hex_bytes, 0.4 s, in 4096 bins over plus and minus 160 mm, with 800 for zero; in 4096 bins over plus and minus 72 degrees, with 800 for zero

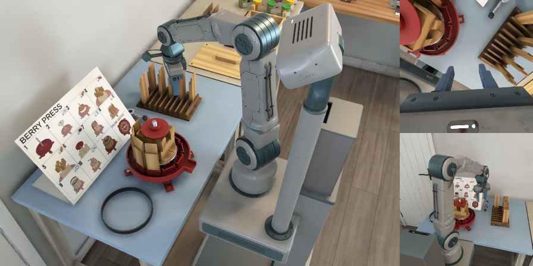R -96 898 1062, 0 100 0, -28 0 96, 50. Base. Camera 1146, 0 73 68, 100 0 0

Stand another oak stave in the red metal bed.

566CA78C37FB801A5B881800800800
